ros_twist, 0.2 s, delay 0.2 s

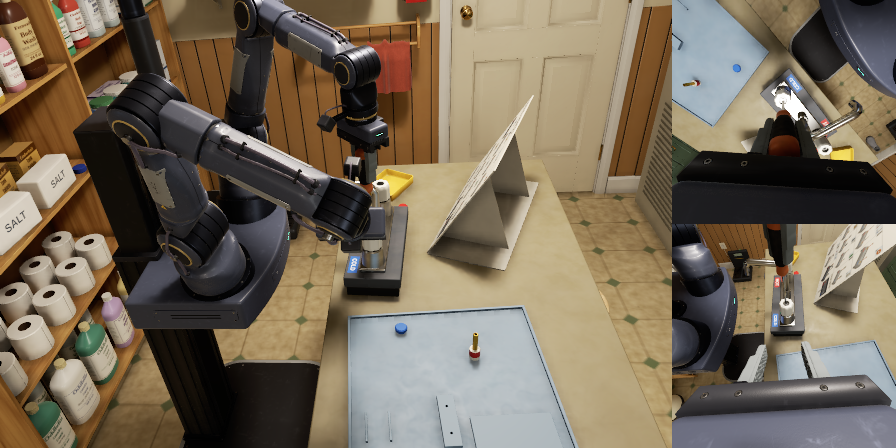R 391 -250 284, -1 71 -71, 100 1 0, 48. L 397 -58 299, 0 0 -100, -66 75 0, 29. Base. Camera 488 -1055 867, -13 81 -57, 99 10 -10

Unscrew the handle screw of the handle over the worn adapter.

right_twist: {linear: {x: 0.000, y: 0.000, z: 0.000}, angular: {x: 0.00, y: 0.00, z: 0.00}}
right_gripper: {position: 0.048}
left_twist: {linear: {x: 0.005, y: 0.001, z: -0.002}, angular: {x: 0.00, y: 0.00, z: -2.18}}
left_gripper: {position: 0.000}
cmd_vel: {linear: {x: 0.000, y: 0.000}, angular: {z: 0.00}}
